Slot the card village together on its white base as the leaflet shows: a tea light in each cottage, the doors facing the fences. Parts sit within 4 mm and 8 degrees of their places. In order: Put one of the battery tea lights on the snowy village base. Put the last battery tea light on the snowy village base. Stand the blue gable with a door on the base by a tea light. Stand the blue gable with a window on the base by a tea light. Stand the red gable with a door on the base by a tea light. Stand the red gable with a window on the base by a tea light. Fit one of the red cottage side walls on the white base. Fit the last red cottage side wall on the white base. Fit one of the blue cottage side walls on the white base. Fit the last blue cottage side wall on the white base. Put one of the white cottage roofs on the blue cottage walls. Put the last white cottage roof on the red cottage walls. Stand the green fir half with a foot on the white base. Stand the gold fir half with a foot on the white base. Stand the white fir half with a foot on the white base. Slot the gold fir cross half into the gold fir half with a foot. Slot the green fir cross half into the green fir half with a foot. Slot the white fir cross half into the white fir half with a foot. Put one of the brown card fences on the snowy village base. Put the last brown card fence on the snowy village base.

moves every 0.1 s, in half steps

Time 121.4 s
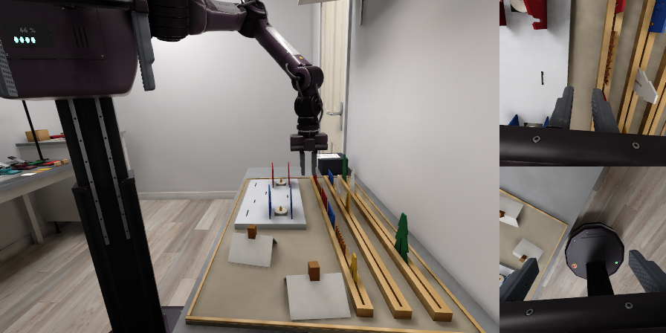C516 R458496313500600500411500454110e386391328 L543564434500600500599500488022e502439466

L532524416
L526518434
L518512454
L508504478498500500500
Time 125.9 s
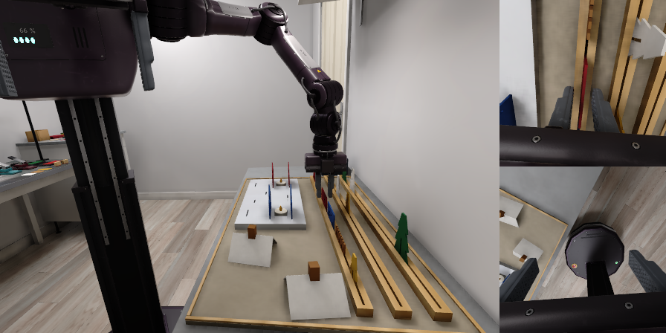C516 R458496313500600500411500454110e386391328 L549576418500600500599500489022e514448452

L496504500
hold
hold
L498498502500500500478
hold
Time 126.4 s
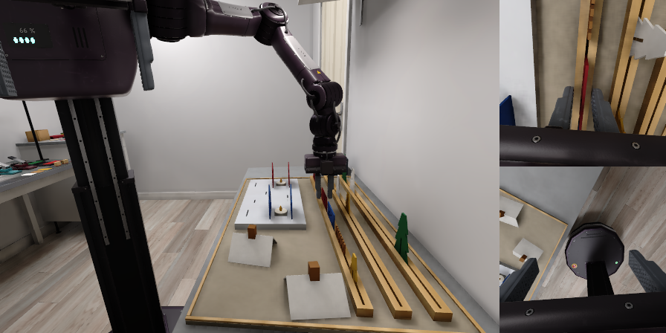C516 R458496313500600500411500454110e386391328 L549576418500600500599500489022e515448452

hold
hold
hold
hold
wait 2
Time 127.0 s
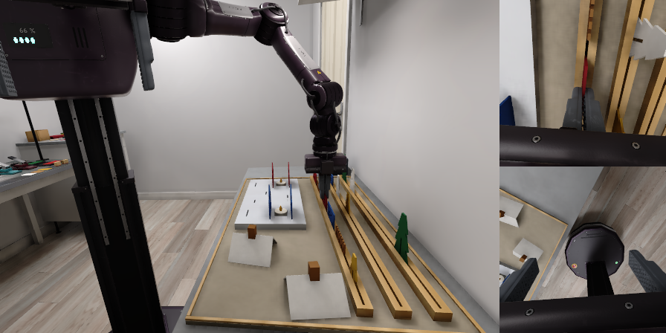C516 R458496313500600500411500454110e386391328 L549576418500600500599500489002e515448452

L498498500500500500520
hold
hold
hold
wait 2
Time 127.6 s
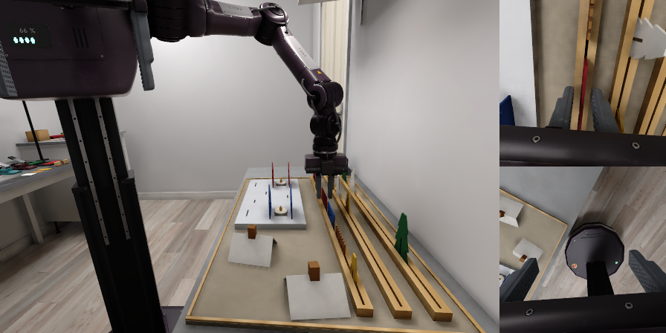C516 R458496313500600500411500454110e386391328 L549576418500600500599500489022e515448451

hold
hold
L496492502
L496480502
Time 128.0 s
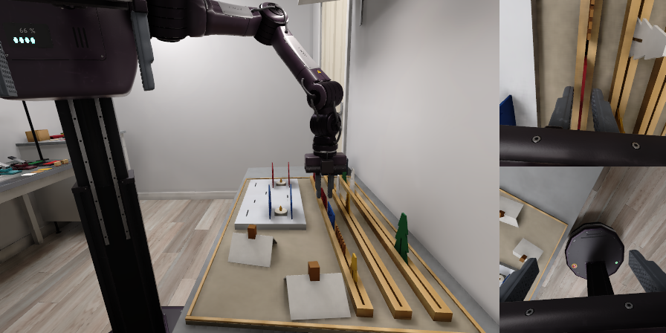C516 R458496313500600500411500454110e386391328 L549575418500600500599500489022e514448452

L498474500
L498472500
L498474500
L498480500
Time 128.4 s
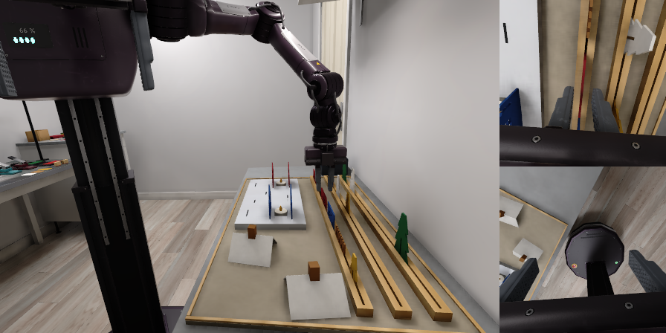C516 R458496313500600500411500454110e386391328 L549570418500600500599500489022e512446455

L498488500
hold
hold
hold
L496510502
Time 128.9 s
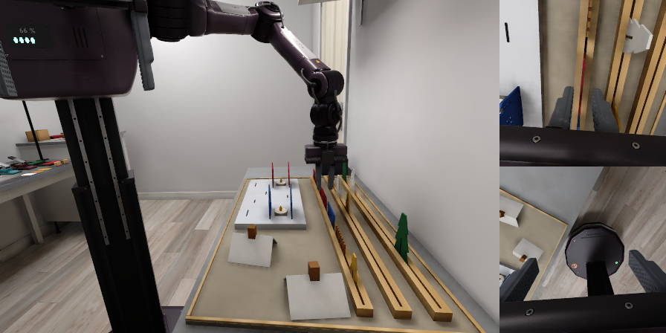C516 R458496313500600500411500454110e386391328 L549569418500600500599500489022e512445456

L496522502
L498526502
L498522502500502500500
L498516500
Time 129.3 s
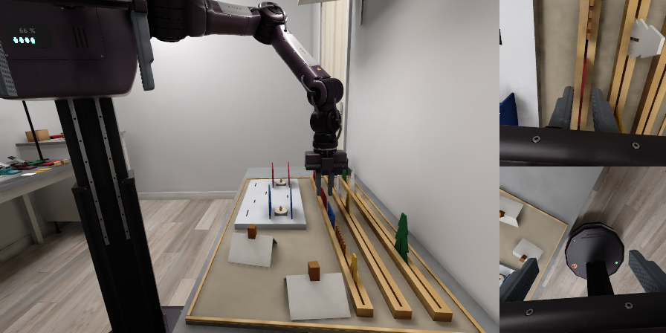C516 R458496313500600500411500454110e386391328 L549574418500600500599500489022e514447452

L496510502
L496504502
hold
hold
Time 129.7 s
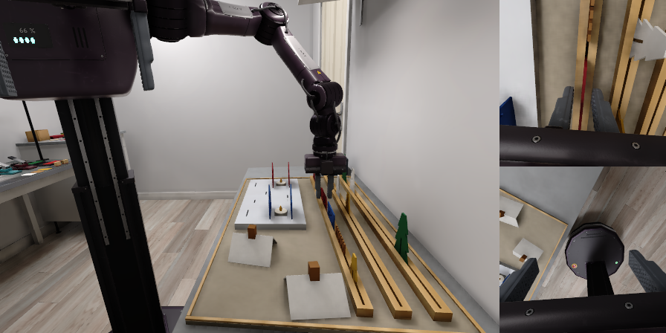C516 R458496313500600500411500454110e386391328 L549576418500600500599500488022e515448451

L498498500500500498478
hold
hold
hold
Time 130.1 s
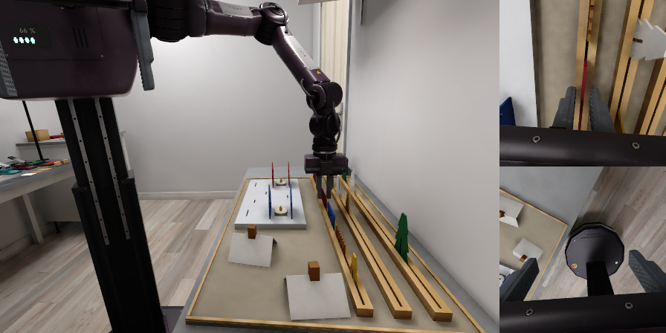C516 R458496313500600500411500454110e386391328 L549576418501600500599499488009e515448452

hold
hold
hold
hold
L496470502
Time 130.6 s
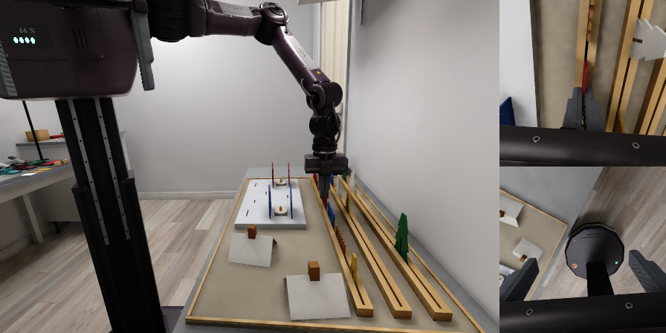C516 R458496313500600500411500454110e386391328 L549576418501600500599499489002e515448452

L492442506500504500500e478488534
L480434524500522502500e466480546
L470440540500540502500e462474546
L466456550500552500500e462470540
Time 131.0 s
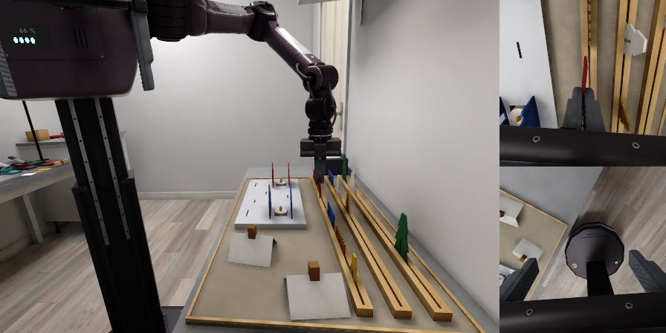C516 R458496313500600500411500454110e386390328 L546563423500600500596500472002e507442462

L464470550500556500500e462470536
L464478550500556500500
L466480548500556500500
L464482548500556500500
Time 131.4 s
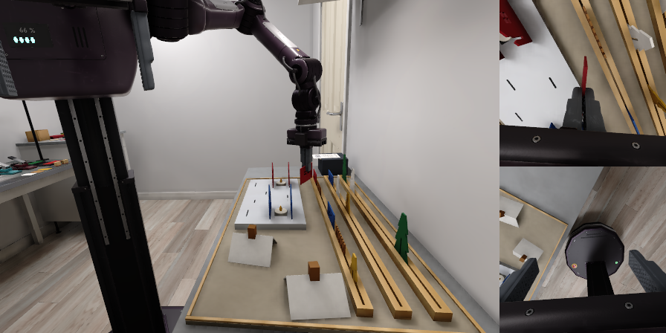C516 R458496313500600500411500454110e386391328 L538558434500600500575500434002e498435469

L464480550500556500500
L464480550500558500500
L464480550500558500500e468466512
L464482550500556500500
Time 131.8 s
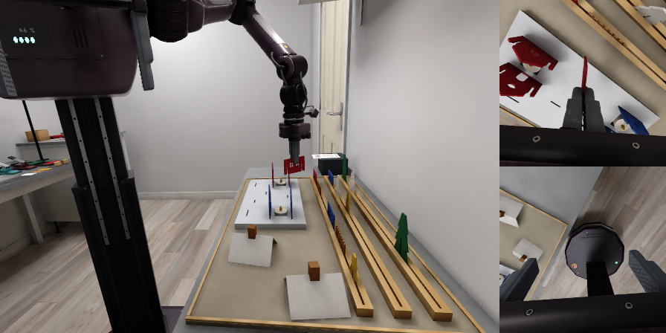C516 R458496313500600500411500454110e386391328 L531554445500600500540500408002e491426472

L464482548498556500500
L464484548500556500500
L464488548500554500500
L472506536500538500500e492490500
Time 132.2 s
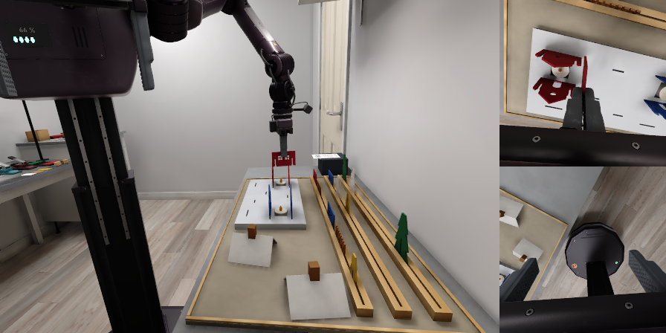C516 R458496313500600500411500454110e387391328 L523551455500600500498500400002e485418472

L482522524500520500500
L492518512
hold
hold
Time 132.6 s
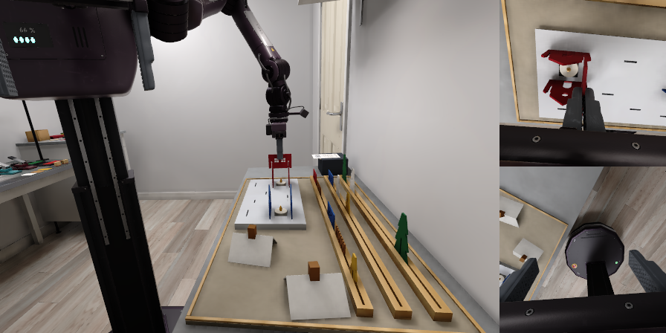C516 R458496313500600500411500454110e387391328 L521554459500600500489500401002e485419472

hold
L496498500
hold
L498502500
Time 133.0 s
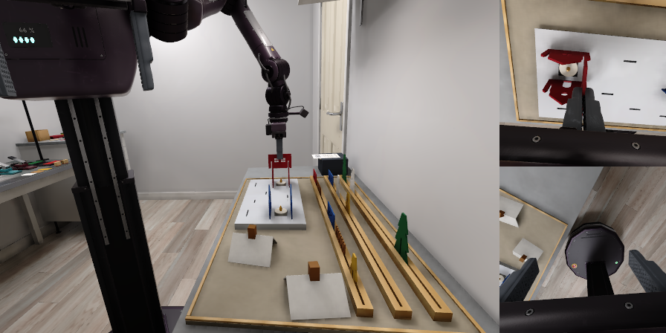C516 R458496313500600500411500454110e386391328 L521554458500600500489500401002e485419472

L500504500500502500500
L498508500
L496510502
L498512502
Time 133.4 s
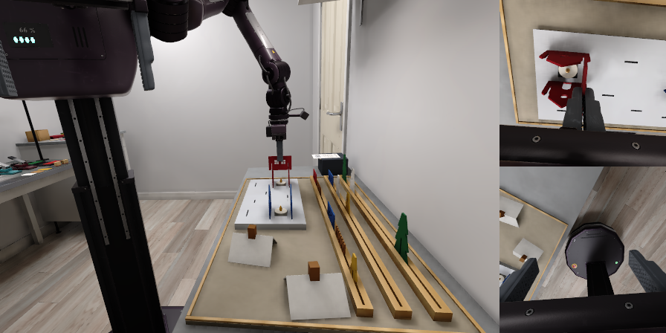C516 R458496313500600500411500454110e387391328 L521556458500600500488500401002e487420472

L498514500
L498518500
L498520500
L498518502
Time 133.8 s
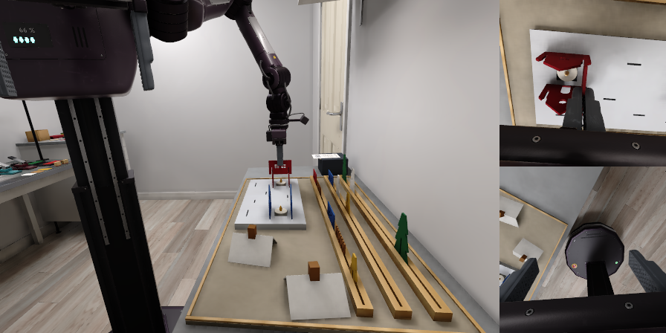C516 R458496313500600500411500454110e386391328 L521561458500600500488500401002e490423471

L498518502
L496518500
L498518500
L498520502
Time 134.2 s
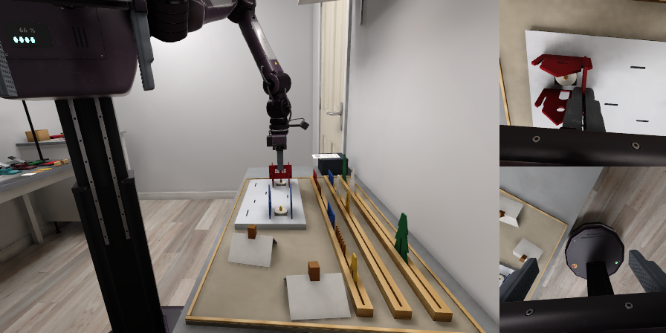C516 R458496313500600500411500454110e386391328 L521565458500600500488500401002e492426471

L498520500
L496518500e508518500
L498518502
L496516502
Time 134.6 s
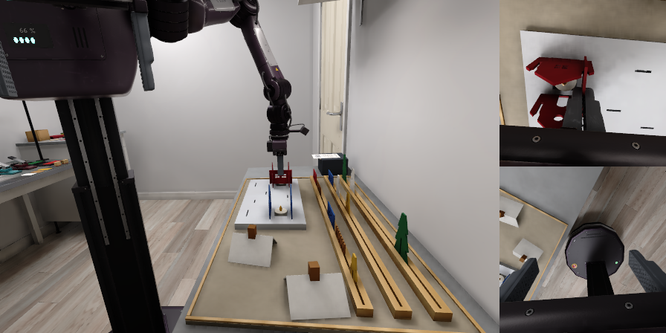C516 R458496313500600500411500454110e386391328 L521570458500600500488500401002e495430470

L496512500
L498510500
L498508500
hold
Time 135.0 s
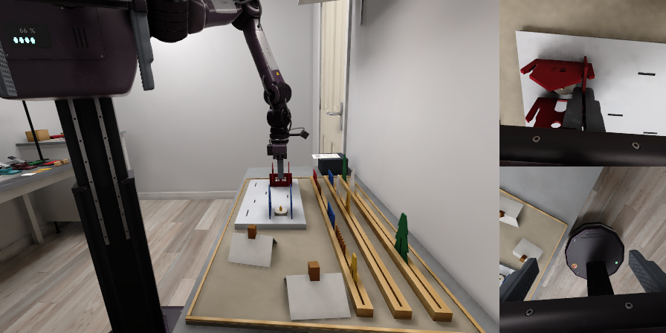C516 R458496313500600500411500454110e386391328 L521573458500600500488500401002e496432469

hold
hold
L498500502500500500510
L498500502500500500508
hold
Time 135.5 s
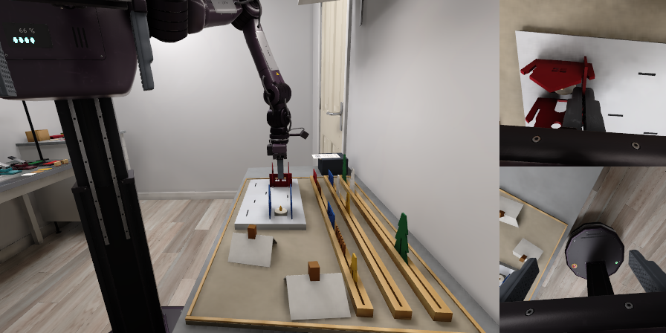C516 R458496313500600500411500454110e386391328 L521573459500600500488500401009e496432469

hold
hold
hold
hold
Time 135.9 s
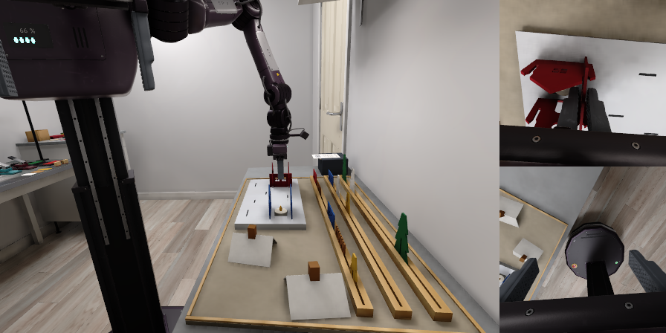C516 R458496313500600500411500454110e386391328 L521573459500600500488500401009e497432469

hold
hold
hold
L498472500500500500513
L498446500
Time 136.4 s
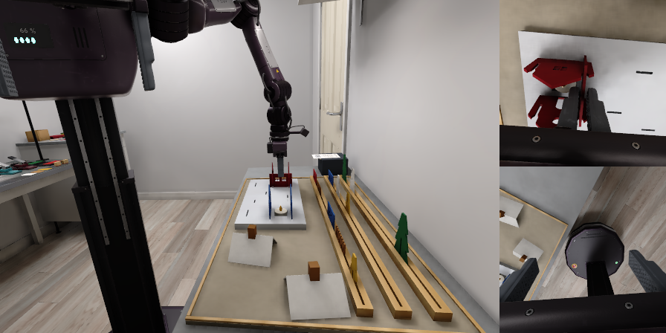C516 R458496313500600500411500454110e386391328 L522569458500600500488500401009e495430470

L504428504500494498500
L512426506500484500500e458460514
L522448508500468500500
L534476510500452500500
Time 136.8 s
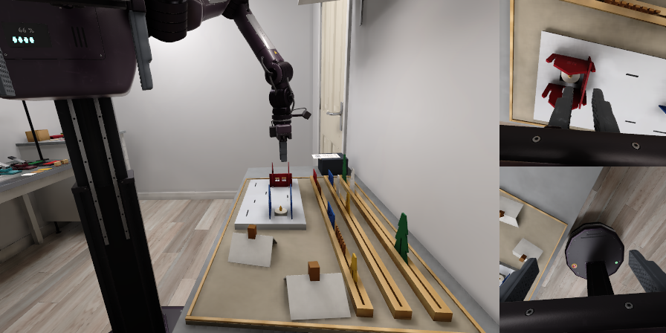C516 R458496313500600500411500454110e386391328 L525556460501600500507500400022e487422473

L540492512500446500500
L540500514500446500500
L538504512500446500500e508530506
L534504512500446500500
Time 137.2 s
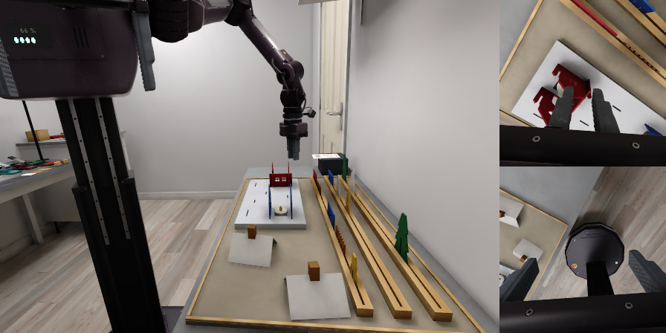C516 R458497313500600500411500454110e386391328 L535556462500600500547500412022e488427474

L534504512500446500500
L536506512500446500500
L538506512500446500500
L538508514500446498500
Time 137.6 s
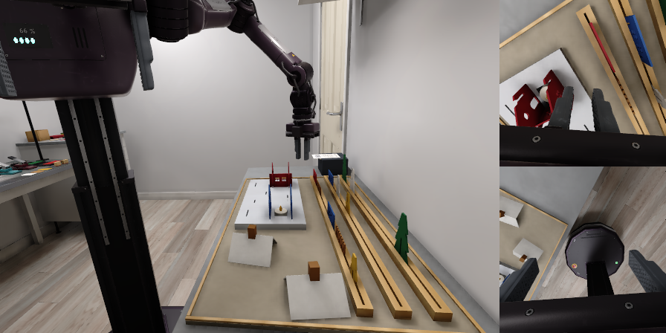C516 R458496313500600500411500454110e386391328 L544558465500600500579500439022e491433474

L536510514500446498500
L536512512500446500500e522538492
L534520514502446500500e526542488
L534530512500450500500e530542484
